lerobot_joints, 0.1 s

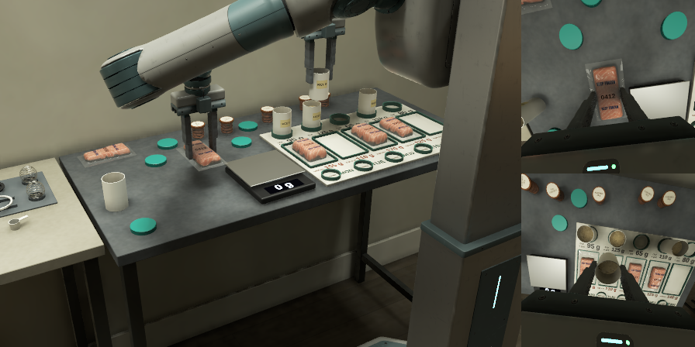R joints 86 20 -101 106 -97 79 -93, 539 -25 196, 0 1 -100, 0 -100 -1, 54. L joints 42 60 -63 112 63 -84 49, 492 369 78, 1 0 -100, 1 -100 0, 55. Torso joints 895. Base. Camera -828 911 761, 78 -42 -47, -48 -88 -1
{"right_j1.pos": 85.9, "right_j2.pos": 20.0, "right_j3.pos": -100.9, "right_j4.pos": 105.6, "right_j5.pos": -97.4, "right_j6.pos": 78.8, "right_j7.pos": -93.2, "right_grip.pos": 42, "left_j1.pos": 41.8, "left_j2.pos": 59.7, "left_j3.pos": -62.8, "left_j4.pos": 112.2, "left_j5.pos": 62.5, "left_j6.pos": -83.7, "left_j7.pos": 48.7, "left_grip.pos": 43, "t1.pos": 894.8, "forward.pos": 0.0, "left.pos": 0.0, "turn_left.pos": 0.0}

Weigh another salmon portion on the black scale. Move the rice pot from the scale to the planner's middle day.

{"right_j1.pos": 85.4, "right_j2.pos": 26.6, "right_j3.pos": -101.9, "right_j4.pos": 103.8, "right_j5.pos": -97.8, "right_j6.pos": 77.3, "right_j7.pos": -101.5, "right_grip.pos": 37, "left_j1.pos": 40.8, "left_j2.pos": 55.8, "left_j3.pos": -64.3, "left_j4.pos": 120.2, "left_j5.pos": 59.2, "left_j6.pos": -88.2, "left_j7.pos": 59.1, "left_grip.pos": 23, "t1.pos": 895.6, "forward.pos": 0.2, "left.pos": 0.1, "turn_left.pos": 0.0}
